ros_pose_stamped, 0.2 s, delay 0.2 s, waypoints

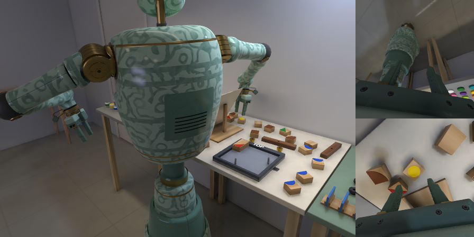R 303 -612 77, 0 13 -99, -100 1 1, 58. L 308 305 143, -16 -30 -94, 87 -50 0, 58. Base. Camera -792 339 628, 84 -39 -38, -44 -90 -4
right_pose: {position: {x: 0.3027, y: -0.6120, z: 0.0773}, orientation: {x: -0.702, y: 0.710, z: 0.047, w: 0.044}}
right_gripper: {position: 0.0579}
left_pose: {position: {x: 0.3078, y: 0.3053, z: 0.1426}, orientation: {x: 0.853, y: 0.494, z: -0.147, w: 0.088}}
left_gripper: {position: 0.0581}
base: {forward: 0.0000, left: 0.0000, turn_left: 0.000}

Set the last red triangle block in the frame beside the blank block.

right_pose: {position: {x: 0.3411, y: -0.5875, z: 0.0659}, orientation: {x: -0.791, y: 0.608, z: 0.057, w: 0.042}}
left_pose: {position: {x: 0.3074, y: 0.3056, z: 0.1434}, orientation: {x: 0.852, y: 0.495, z: -0.148, w: 0.087}}
base: {forward: 0.0000, left: 0.0001, turn_left: 0.000}
